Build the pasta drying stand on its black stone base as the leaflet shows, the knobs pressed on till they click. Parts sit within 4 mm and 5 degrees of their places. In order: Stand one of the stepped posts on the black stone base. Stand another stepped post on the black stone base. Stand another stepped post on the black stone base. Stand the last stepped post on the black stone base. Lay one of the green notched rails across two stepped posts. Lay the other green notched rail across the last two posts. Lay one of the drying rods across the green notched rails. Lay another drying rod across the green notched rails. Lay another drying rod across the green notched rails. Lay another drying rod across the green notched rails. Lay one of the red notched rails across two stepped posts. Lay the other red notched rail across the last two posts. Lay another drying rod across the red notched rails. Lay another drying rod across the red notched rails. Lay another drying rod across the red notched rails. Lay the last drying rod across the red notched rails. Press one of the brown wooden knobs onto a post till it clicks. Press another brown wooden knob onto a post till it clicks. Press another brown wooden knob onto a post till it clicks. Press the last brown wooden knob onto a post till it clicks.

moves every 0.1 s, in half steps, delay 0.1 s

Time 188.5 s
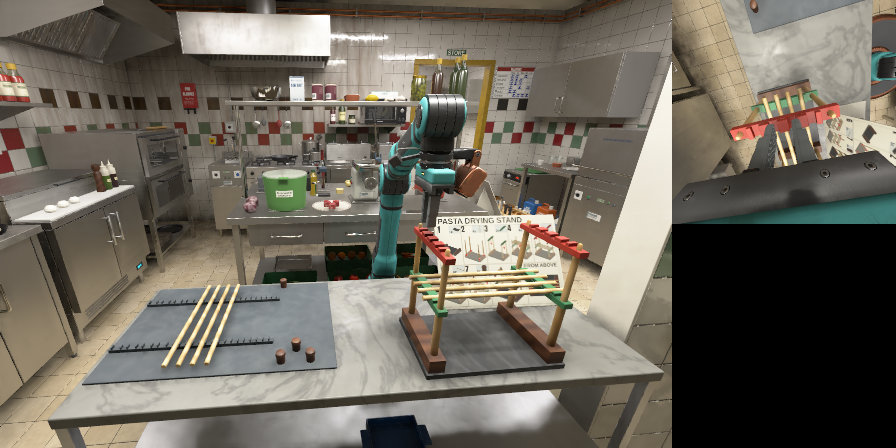C520 R552559415500600500494500600022

R366492538500538500500
R364522538500542502500
R366542535500546502500
R371558534500546502500
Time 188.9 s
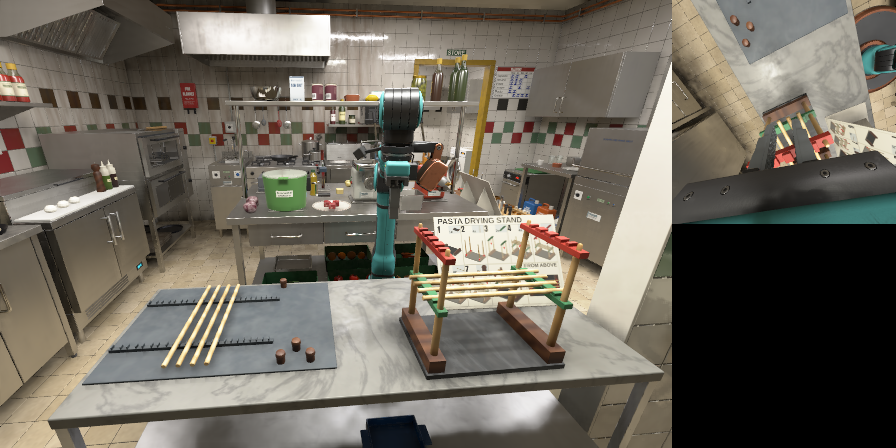C520 R529559421500600500517500599022

R373568531500546500500
R378576531500546500500
R380580530500546500500
R382584527499546503500
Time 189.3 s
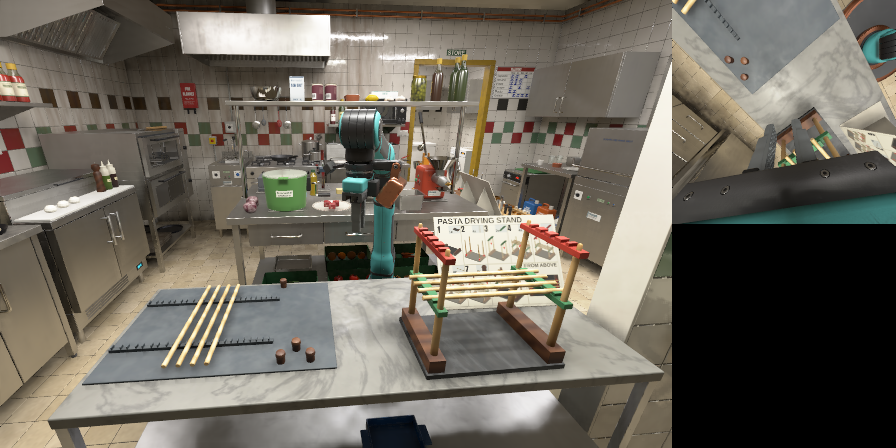C520 R510571426501600500541499591022

R382586526499546503500
R385588526499544503500
R385588527500544500500
R386588525500544500500
